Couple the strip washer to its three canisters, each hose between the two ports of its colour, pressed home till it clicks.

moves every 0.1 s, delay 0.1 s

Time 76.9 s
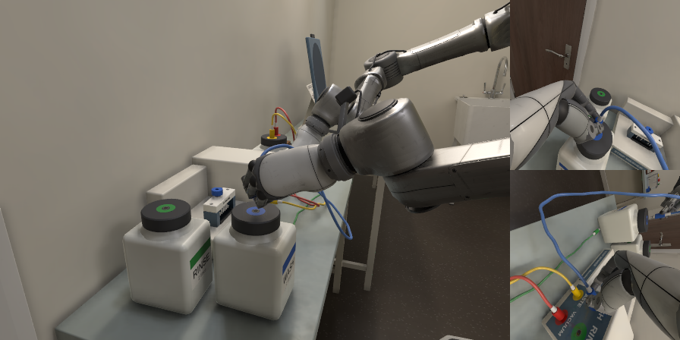C519 R522582462454578543466529411004t516535634i517562634m507549567r489547560e607515528 L504556382473564572593499536002t517462634i517436636m507451567r489453560e602504293

R496502503t500517495 L500504503t506462480
R495502502500500500500t500517495 L500505503t506462481
R495501502t500517495 L499505502t506462481
R495500503t500518494i501485494 L499505501t506462481
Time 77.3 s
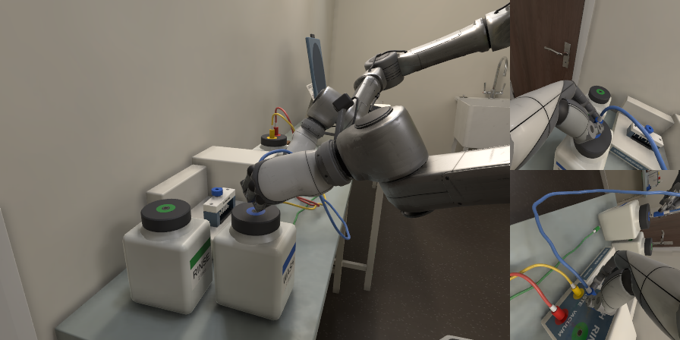C519 R520583462454578543466529411004t516535634i519561634m507549567r489547560e606515527 L503559383473564572593499536002t517461634i517436636m507451567r489453560e601507295

R496499503t500518494 L501504501t506462480
R494499504t501522492i502482492 L502505501t506462480
R493499504t501526490i503478490 L501507501t506462481i508541477
R493500505t502530488i504474488 Lt506462481
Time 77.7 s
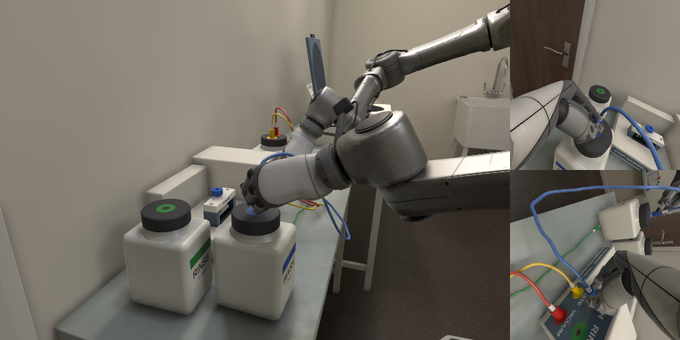C519 R519583462454578543466529411003t516535634i520561634m507549567r489547560e606515526 L503560383472564572593499536002t517461634i518436636m507451567r489453560e601508295

R493500504t503534485i504471484 Lt506462480
Rt505538482i504469483 L500506501t506462480
Rt505540480i506468482 Lt506462480
Rt505540480 Lt506462481
